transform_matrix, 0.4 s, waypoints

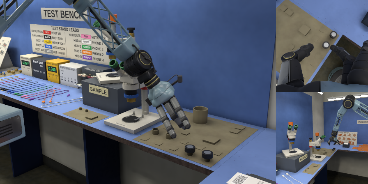R 732 -306 128, 26 -55 -79, -88 -47 3, 55, tips 0 -40 176, 30 125 157, 0 38 178, -30 124 157. Base. Camera -322 -855 599, 78 56 -29, 58 -82 -2
matrix: 0.384 -0.885 0.265 0.732 -0.694 -0.465 -0.549 -0.306 0.609 0.027 -0.793 0.128; gripper: 0.055; thumb: 0.000 -0.040 0.176; index: 0.030 0.125 0.157; middle: 0.000 0.038 0.178; ring: -0.030 0.124 0.157
base: 0.000 0.000 0.000

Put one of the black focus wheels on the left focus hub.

matrix: 0.327 -0.913 0.243 0.718 -0.687 -0.406 -0.602 -0.345 0.649 0.030 -0.760 0.086; gripper: 0.056; thumb: 0.000 -0.041 0.176; index: 0.030 0.125 0.156
